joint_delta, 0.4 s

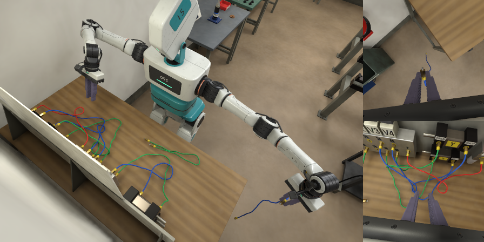R joints 129 74 -104 130 -84 90 55, 401 -300 240, 35 0 -94, 0 -100 0, 26. L joints 114 77 -83 33 -116 111 -78, 300 766 234, -2 2 -100, -49 -87 -1, 13. Torso joints 329. Base. Camera 767 444 1095, -51 -25 -82, -56 83 9

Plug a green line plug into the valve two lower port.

L569503582499562522614488 B500500500
